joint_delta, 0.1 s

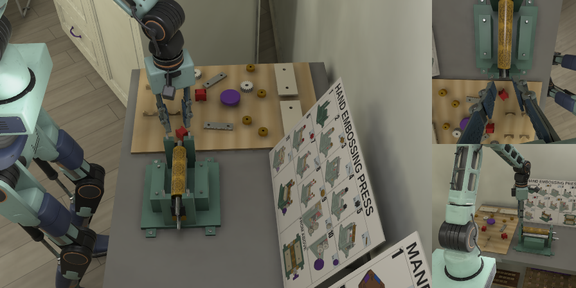R joints 1 23 -20 108 10 51 47, 467 -138 178, 0 0 -100, -96 -29 0, 34. Torso joints 419. Base. Camera 575 -966 1046, -1 65 -76, 100 -2 -3

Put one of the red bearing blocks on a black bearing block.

R466500526533492463489500 B500500500
